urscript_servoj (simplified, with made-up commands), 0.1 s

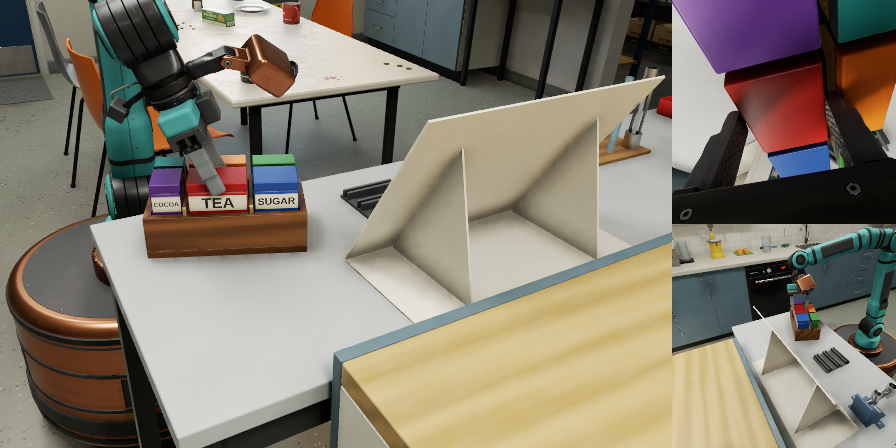R joints 49 2 99 22 76 -81, 540 -420 964, 32 19 -93, -46 89 2, 60. Base. Camera 951 -1110 1334, -27 83 -49, 94 33 3
servoj([0.8492, 0.0343, 1.7272, 0.3912, 1.3184, -1.4060])
rq_move(116)
set_base([0.000, 0.000, 0.0000])

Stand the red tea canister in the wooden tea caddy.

servoj([0.8569, 0.0315, 1.7090, 0.3897, 1.3417, -1.4052])
rq_move(115)
